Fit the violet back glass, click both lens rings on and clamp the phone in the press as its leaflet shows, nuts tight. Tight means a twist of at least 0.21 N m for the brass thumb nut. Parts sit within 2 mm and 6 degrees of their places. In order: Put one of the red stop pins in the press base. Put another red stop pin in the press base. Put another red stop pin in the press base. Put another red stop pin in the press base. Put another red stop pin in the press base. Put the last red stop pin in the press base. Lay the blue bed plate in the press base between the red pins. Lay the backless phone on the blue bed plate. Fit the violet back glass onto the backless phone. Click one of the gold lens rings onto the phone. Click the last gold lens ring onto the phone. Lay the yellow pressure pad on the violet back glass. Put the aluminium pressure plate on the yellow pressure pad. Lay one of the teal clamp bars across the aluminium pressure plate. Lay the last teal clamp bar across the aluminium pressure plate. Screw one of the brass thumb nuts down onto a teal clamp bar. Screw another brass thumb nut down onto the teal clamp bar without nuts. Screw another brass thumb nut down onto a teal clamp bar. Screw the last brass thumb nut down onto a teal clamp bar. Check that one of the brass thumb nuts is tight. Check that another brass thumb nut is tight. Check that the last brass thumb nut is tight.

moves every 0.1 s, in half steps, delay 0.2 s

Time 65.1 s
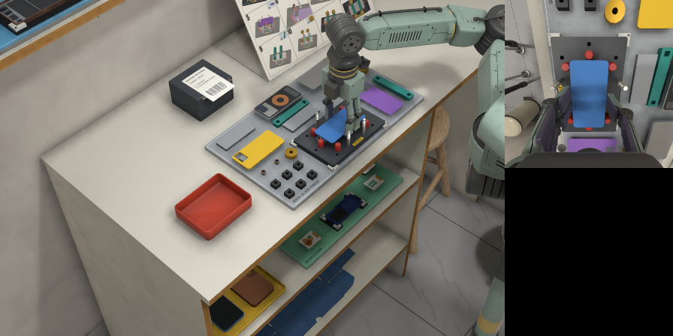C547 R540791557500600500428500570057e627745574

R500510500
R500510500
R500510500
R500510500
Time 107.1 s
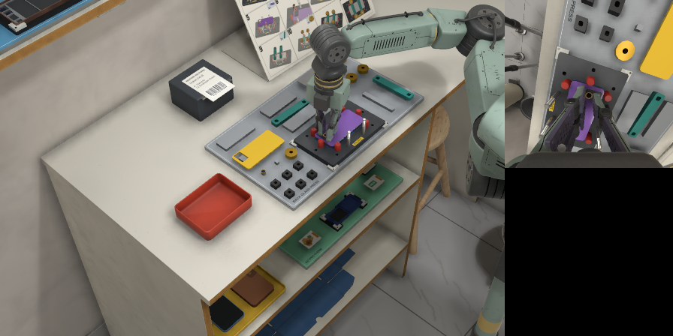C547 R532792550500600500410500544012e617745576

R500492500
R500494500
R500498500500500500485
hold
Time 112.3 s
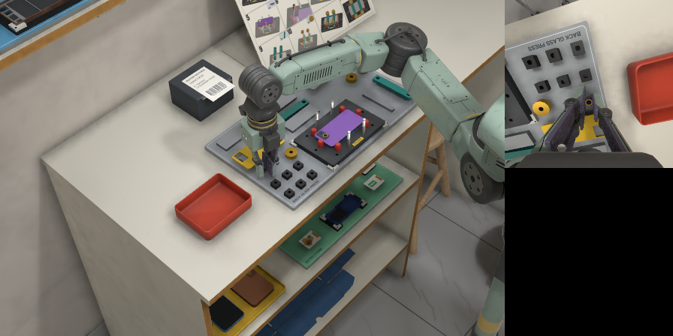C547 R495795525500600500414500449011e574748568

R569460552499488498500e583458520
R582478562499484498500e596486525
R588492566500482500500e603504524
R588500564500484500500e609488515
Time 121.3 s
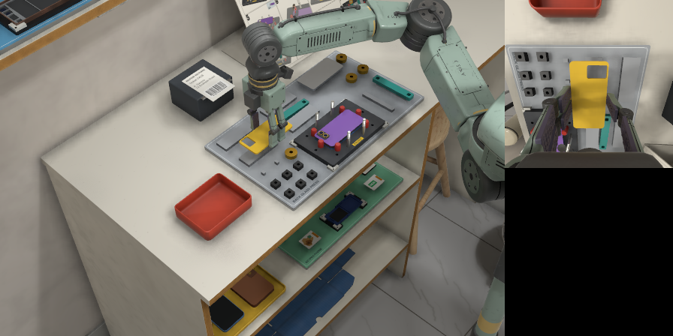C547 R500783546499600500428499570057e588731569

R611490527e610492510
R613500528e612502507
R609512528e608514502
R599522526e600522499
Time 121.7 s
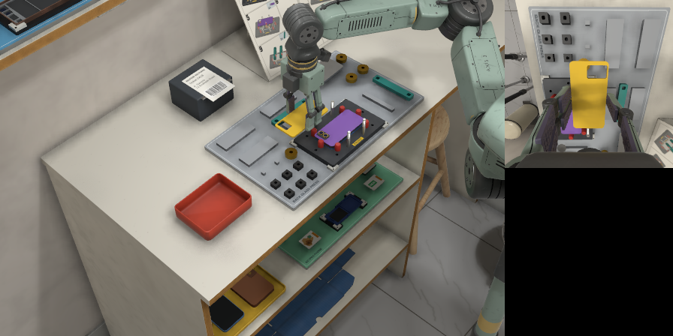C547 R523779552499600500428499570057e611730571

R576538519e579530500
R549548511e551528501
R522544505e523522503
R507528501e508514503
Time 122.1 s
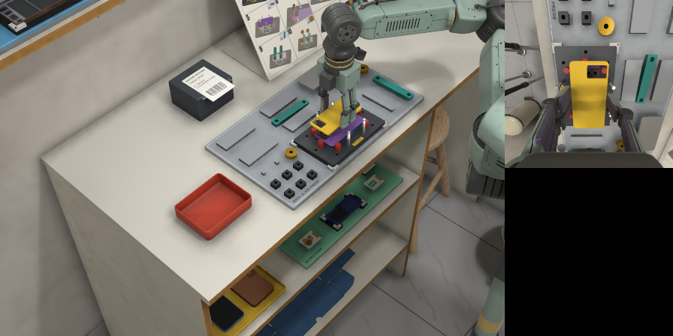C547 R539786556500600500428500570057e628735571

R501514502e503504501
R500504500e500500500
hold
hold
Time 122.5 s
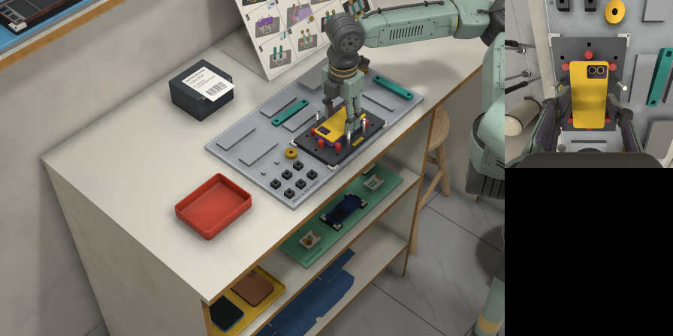C547 R540790557500600500428500570057e628737572

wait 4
R500502500
R500506500
R500508500
R500508500
R500508500
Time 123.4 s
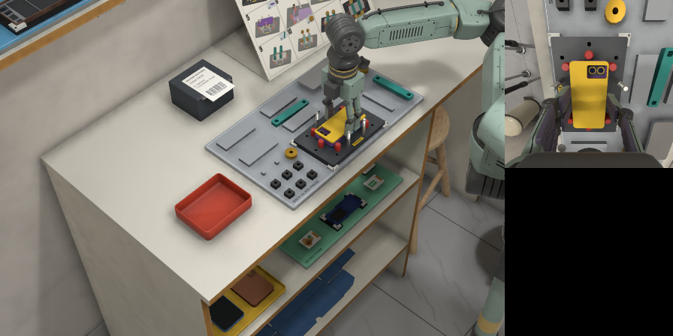C547 R540791557500600500428500570057e628737572

R500508500
R500508500
R500506500
hold
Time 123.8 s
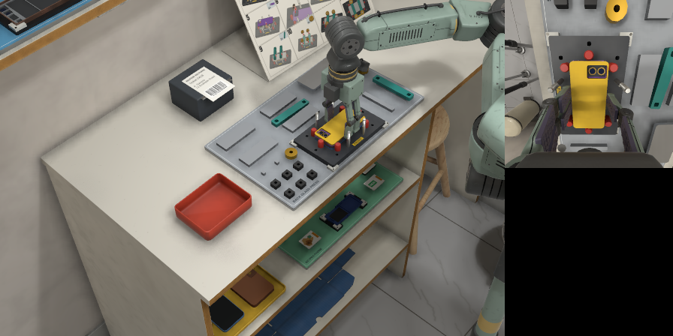C547 R540793557500600500428500570057e628738572

hold
R500502500500500500510
R500502500500500500507
hold
hold
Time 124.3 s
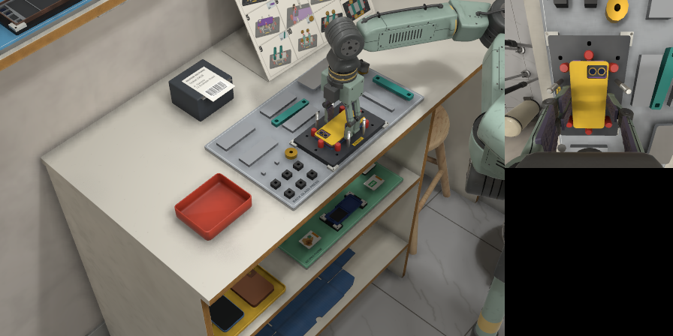C547 R540793557500600500428500570061e628738572

R500492500
R500478500
R500460500
R500444500e500470491
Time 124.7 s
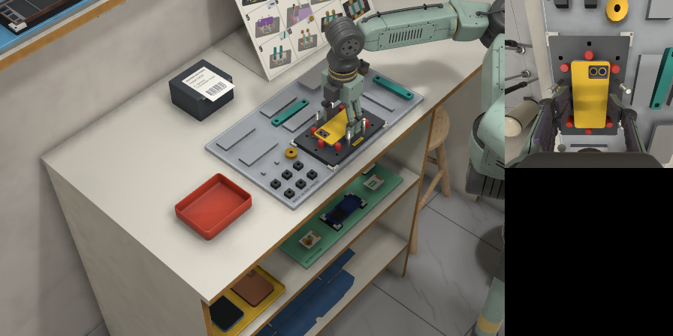C547 R540791557500600500428500570064e628738572

R497446517
R494468546
R489486575
R487496593e489508505
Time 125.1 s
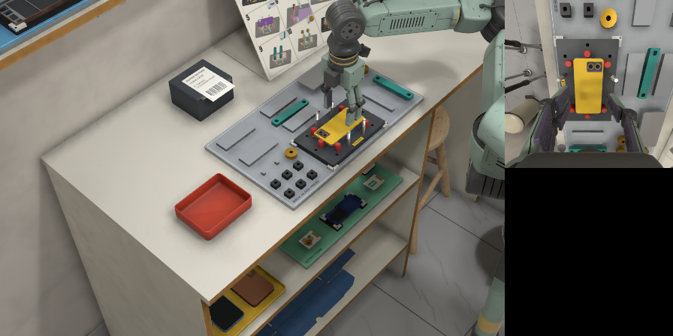C547 R539781561500600500428500570064e628734571

R484500601e483508505
R483502604502498499500e477512508
R485508603e474516510
R485512603e471514509
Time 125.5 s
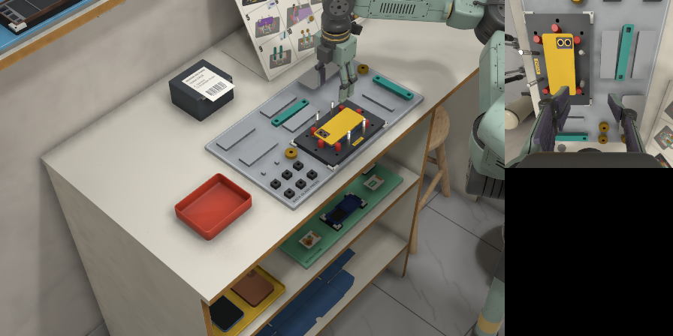C547 R536781581501600499428501569064e624736572

R486520601e468514508
R485524594503498501500e468518508
R488532582e473522508
R492538561e479522507
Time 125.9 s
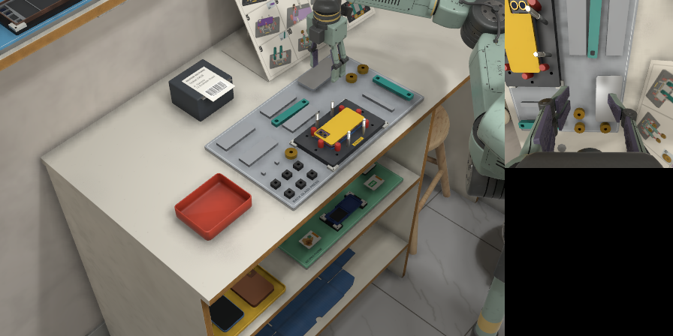C547 R533784602501600499427501569064e617739574

R494538536e487520506
R497532517e497514503
R497518503
hold
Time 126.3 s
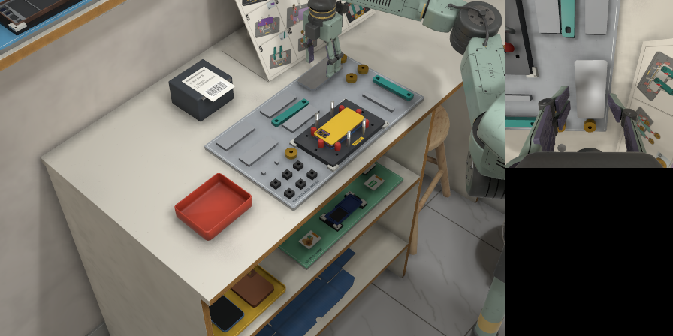C547 R532792610500600500427501568064e614744575

R499502498
R500502500
hold
hold
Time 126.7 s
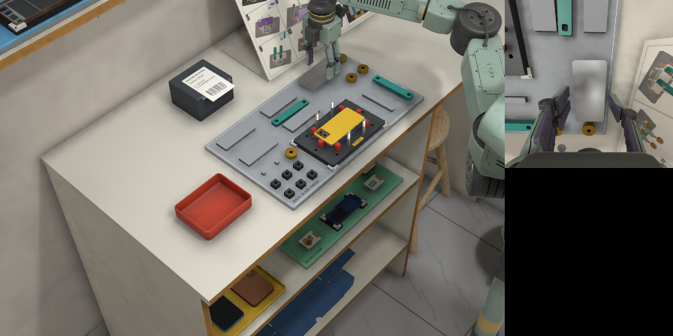C547 R532793610500600500427500568064e614744576

hold
R503480488500500500460
R508462473500500500460
R518460446500502500460
R524472421498502501460e546480490
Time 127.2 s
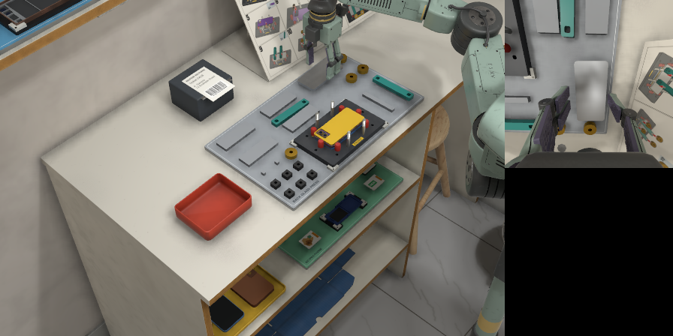C547 R532789608500600501427500568060e615742575

R528486406498502501460e552480488
R529494402500502500464
R530500401
R529502404497500499500e539492489
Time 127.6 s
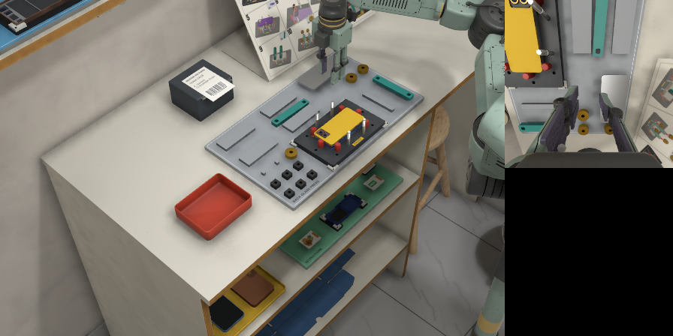C547 R537785593500600501428499569031e623739573

R523506420
R518512437
R511518465
R503520488
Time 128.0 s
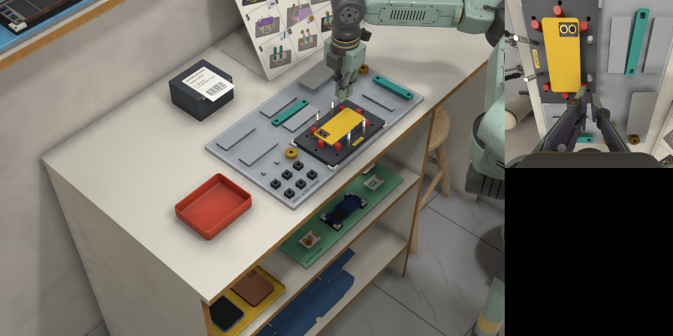C547 R543786573500600501428499570006e633738571

hold
hold
R500500500
hold
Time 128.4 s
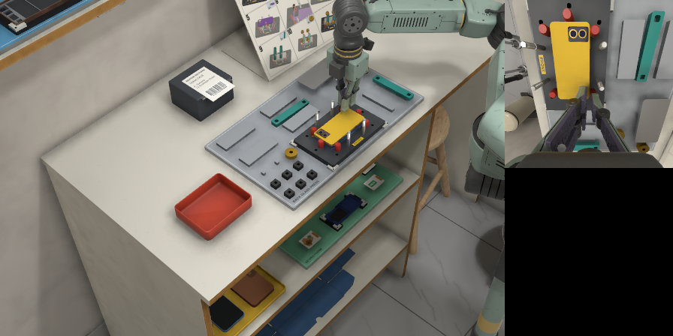C547 R544789571500600500428500570006e633739571

hold
R500506500
R500510500500502500500
R500510500
R500508500
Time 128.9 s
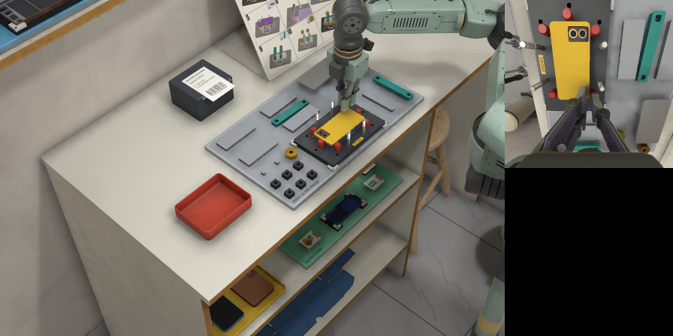C547 R544790571500600500429500570006e633740572

R500508500
R501508502
R500506500
hold
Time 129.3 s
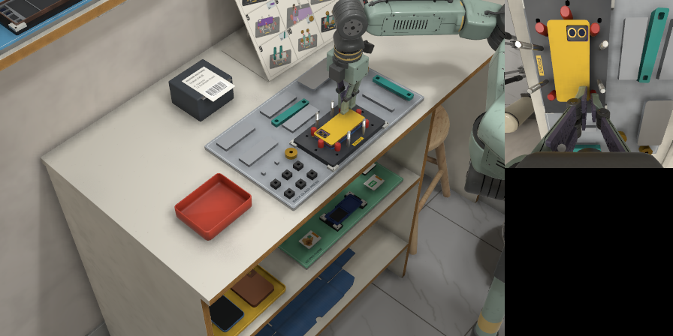C547 R544791571500600500429500570006e633741572

R501506497
hold
hold
hold
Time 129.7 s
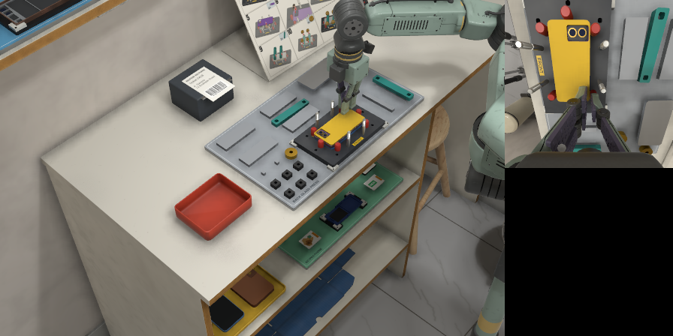C547 R544791571500600500429500570006e634741572

R499502498
R499496498
R500490500
R500484500e498486496
R500488500
hold
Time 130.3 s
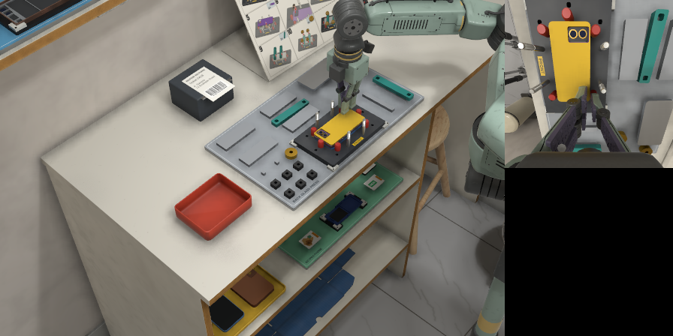C547 R544790571500600500429500570006e633739571

hold
hold
R495494518500500500540
R489490540500500500540
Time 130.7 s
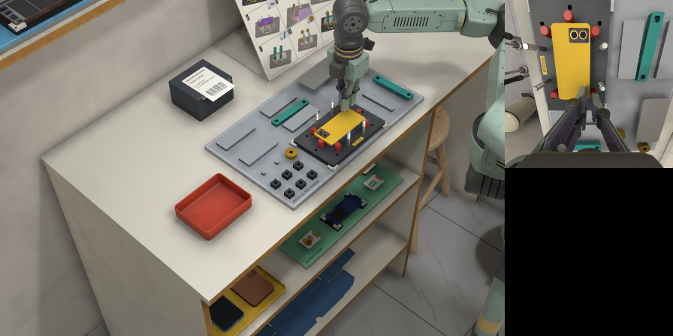C547 R544788571500600500429500570006e633739571

R481492565500498500540
R474498584500498500540e465502509
R471500596500498500540e458502510
R470500599502498499540e454504510
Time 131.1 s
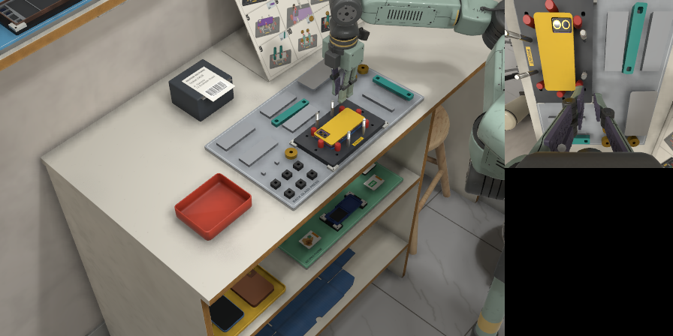C547 R540787583500600499428501570025e629740573

R471502596503498501533e448506510
R472502594
R479514575
R483524556
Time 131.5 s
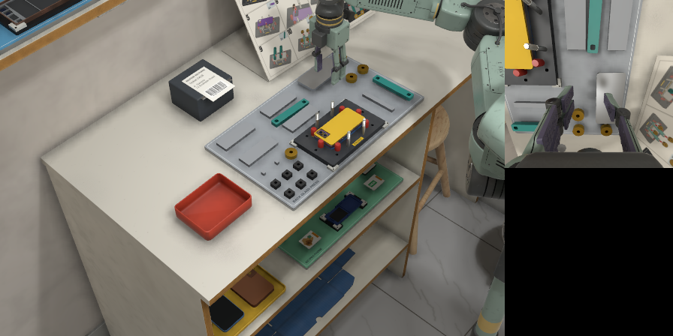C547 R534787603500600499427501569060e618741575

R491528528
R496522511
R500512500
R500504500
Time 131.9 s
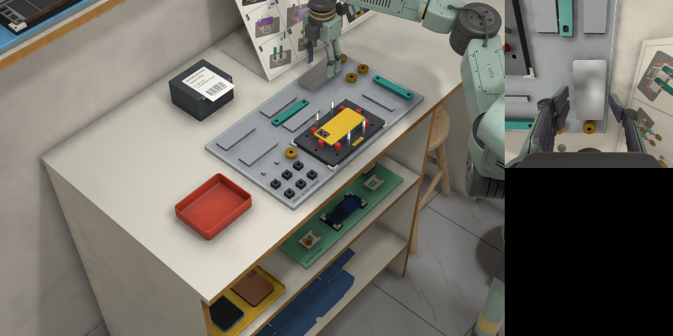C547 R532792610500600500427500569067e614744576

hold
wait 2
R498510501500498500500
R498520501
R498522501e496502502
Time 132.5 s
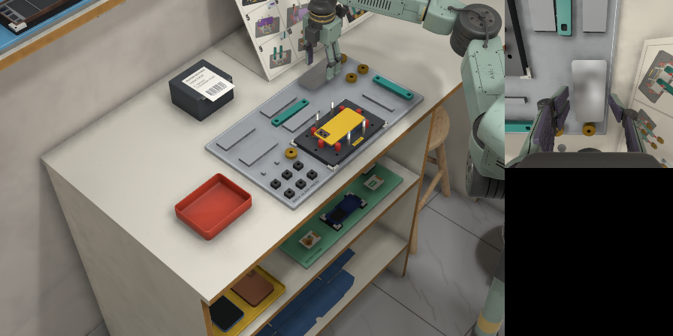C547 R532793611500600500427500569067e614745576

R500516500
R500506500
hold
hold
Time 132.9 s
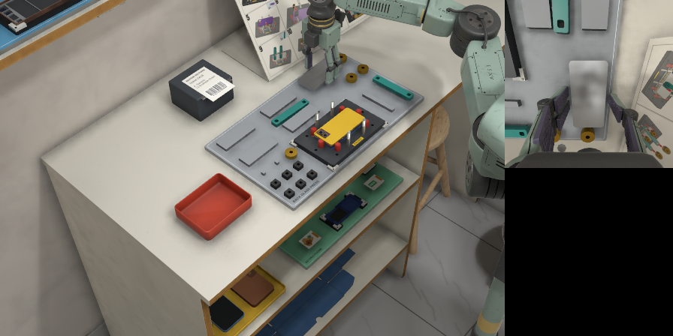C547 R531796611500600500427500568067e614746576

R500500500500500500484
hold
hold
hold
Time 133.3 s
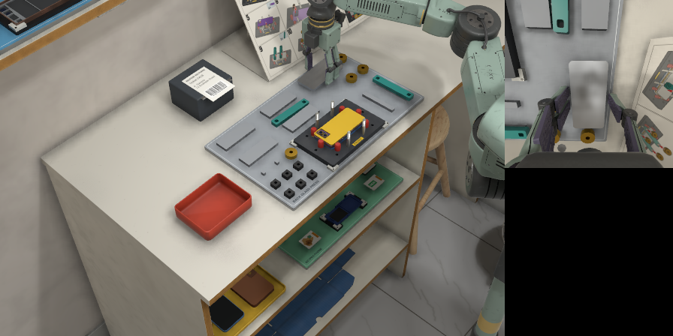C547 R531797611500600500427500568059e614746576

hold
hold
R500500500500500500491
hold
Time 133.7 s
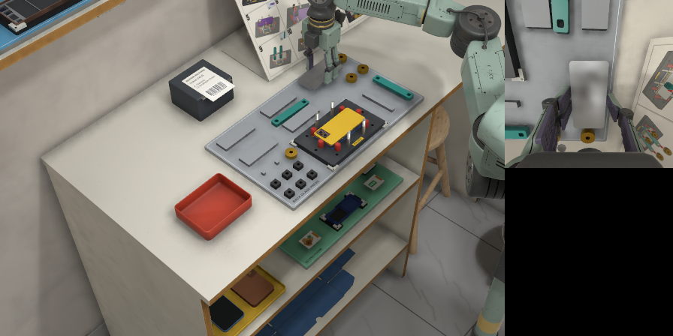C547 R531797611500600500427500568058e614746576

hold
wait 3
R500492500
R500482500
R501464493
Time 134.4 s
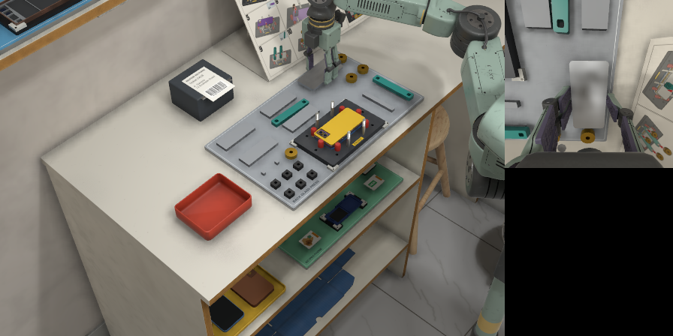C547 R531796611500600500427500568057e614746576

R503452481
R507440457
R511442436e524462489
R514456417499502498500
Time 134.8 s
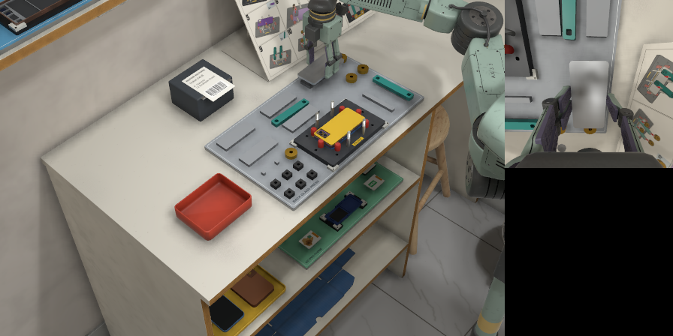C547 R532787606500600501427499568057e615742575

R513472407
R514488399
R516498399e532490492
R516500399498502501500e529488491
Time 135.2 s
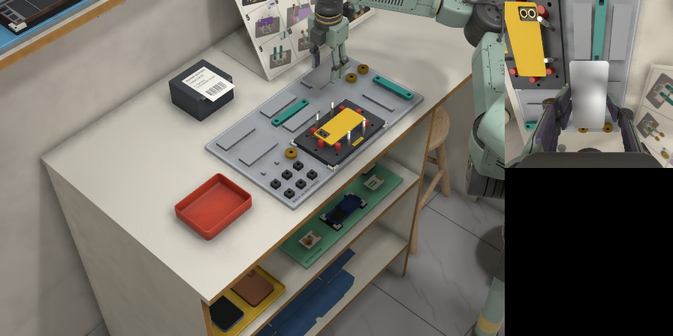C547 R535781588500600501427499569057e622737573

R514500399e523488492
R514506404e517494495
R514516408e509496496
R510528430497502499500e506504499
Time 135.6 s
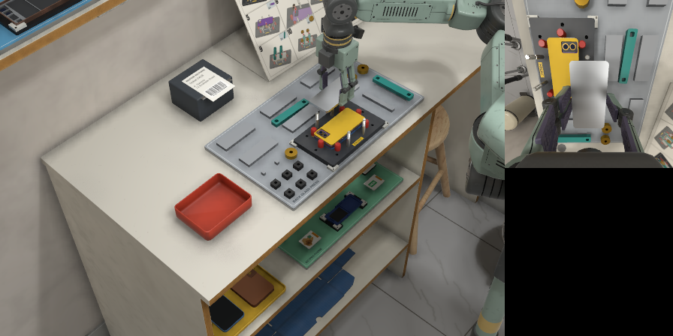C547 R538781567500600501428499569057e627734571

R508538453e503510503
R504536479e504514505
R501526493e502512504
R500514500e501508502
